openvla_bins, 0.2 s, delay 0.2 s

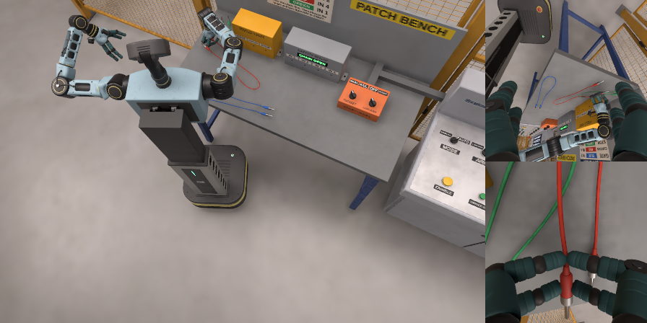R -166 -692 2097, 12 32 94, -70 70 -15, 0, tips 19 -7 109, 19 8 109, -19 13 108, -19 -12 109. L -621 -582 1835, 62 27 74, 2 -94 33, 112, tips 19 66 131, 19 -66 131, -19 -66 131, -19 66 131. Base. Camera 2659, -12 -33 -94

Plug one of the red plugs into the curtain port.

128 128 128 128 128 128 0 128 128 128 128 128 128 128 128 128 128 128 128 128 128 128 128 128 128 255 128 128 128 128 128 128 128 128 128 128 128 128 128 128 128
